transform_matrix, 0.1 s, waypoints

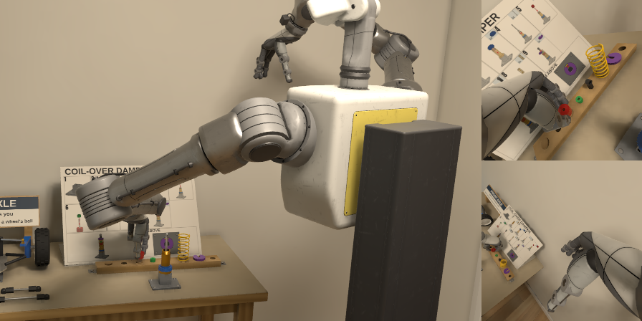R 525 -204 583, 0 0 -100, 100 0 0, 104, tips 9 -10 133, 25 112 135, 7 113 135, -11 113 131. L 690 125 54, 0 0 -100, -74 68 0, 21, tips 15 -30 134, 26 -68 136, 7 -68 135, -11 -43 70. Base. Camera -839 1092 734, 74 -64 -21, -65 -76 6
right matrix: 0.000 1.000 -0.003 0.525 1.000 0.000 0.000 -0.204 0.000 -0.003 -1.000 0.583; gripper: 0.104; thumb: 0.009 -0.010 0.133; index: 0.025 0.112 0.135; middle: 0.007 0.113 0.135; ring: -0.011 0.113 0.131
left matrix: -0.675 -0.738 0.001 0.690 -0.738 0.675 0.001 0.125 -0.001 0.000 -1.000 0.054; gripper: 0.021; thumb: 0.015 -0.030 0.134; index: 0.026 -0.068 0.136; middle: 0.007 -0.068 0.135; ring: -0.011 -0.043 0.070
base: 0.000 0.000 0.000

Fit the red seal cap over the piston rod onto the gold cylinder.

right matrix: 0.000 1.000 -0.001 0.525 1.000 0.000 0.000 -0.203 0.000 -0.001 -1.000 0.584
left matrix: -0.671 -0.741 0.000 0.690 -0.741 0.671 -0.007 0.125 0.005 -0.004 -1.000 0.095; gripper: 0.006; thumb: 0.016 -0.041 0.132; index: 0.025 -0.061 0.134; middle: 0.007 -0.066 0.134; ring: -0.011 -0.043 0.067
base: 0.001 0.000 0.000
